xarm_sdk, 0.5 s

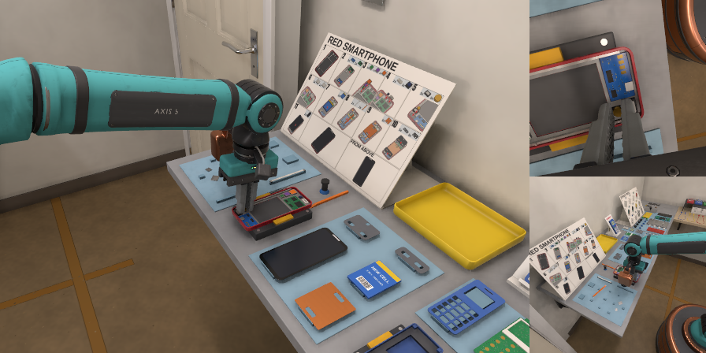R 619 -27 35, -12 2 -99, -98 17 12, 9. Camera 195 -589 594, 53 63 -57, 76 -65 0
arm.set_servo_cartesian([618.8, -26.6, 35.0, 173.0, 0.0, -100.0])
arm.set_gripper_position(73)

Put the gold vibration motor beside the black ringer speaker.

arm.set_servo_cartesian([619.7, -26.6, 33.9, 173.0, 0.0, -100.0])
arm.set_gripper_position(104)
